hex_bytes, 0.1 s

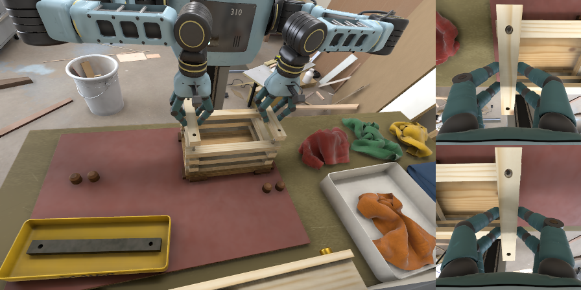R -26 374 410, 0 100 0, -98 0 -20, 20, tips 18 -18 130, 19 19 131, -19 19 131, -19 -18 130. L 198 375 453, 0 100 0, -98 0 -20, 21, tips 19 18 130, 19 -19 130, -19 -19 130, -19 18 130. Base. Camera 551, 9 76 65, 99 -12 0

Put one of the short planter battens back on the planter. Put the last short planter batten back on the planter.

80580A807800800800F2F800800800800800800800800800800800800800800800800800800F1E800800800800800800800800800800800800800800800
